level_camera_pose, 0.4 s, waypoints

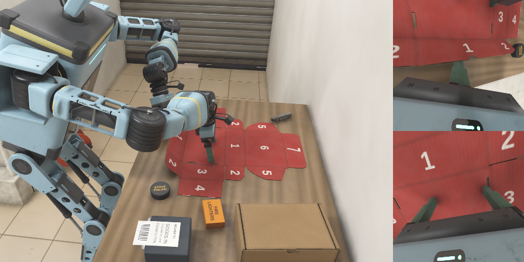R 63 782 994, 18 98 -2, -9 0 -100, 109. L -100 743 1097, 27 86 -43, -37 -32 -87, 0. Base. Camera 799, 0 58 82, 100 -1 0
R516696499518598498491500400109 L475686524527586457463468413000 B500500500

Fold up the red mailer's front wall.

R515701498517598498492500400110 L477686524528586457464468412000
